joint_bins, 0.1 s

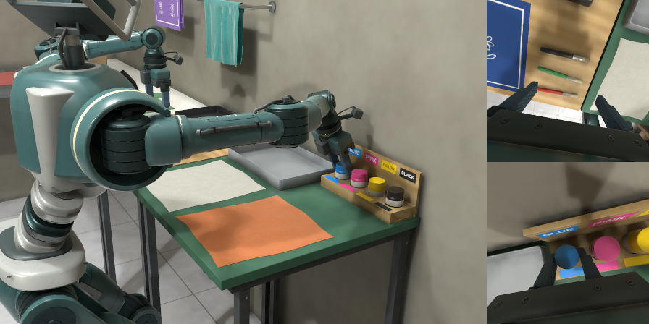R joints 90 11 -98 53 -103 65 -132, 682 -90 858, 42 0 -91, -3 -100 -1, 41. L joints 132 82 -119 116 101 -100 33, 357 388 961, 0 0 -100, 0 -100 0, 110. Torso joints 308. Base. Camera -236 -1079 1387, 49 79 -36, 85 -52 0

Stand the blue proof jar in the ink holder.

128 128 128 128 128 128 128 128 128 128 128 128 128 128 128 255 128 128 128 128
